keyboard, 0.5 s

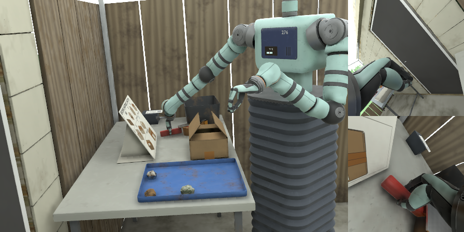R -76 640 2076, 8 100 -2, -14 3 99, 17, tips 13 24 104, 18 52 105, 3 54 105. L 174 308 1214, -47 85 -23, 67 52 53, 0, tips 10 -35 103, 18 -41 105, 4 -42 105. Base. Camera 660, -2 25 97, 100 8 0

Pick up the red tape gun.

R> d2 r13 s5 q1 l1 x15 L> index 0 1 0
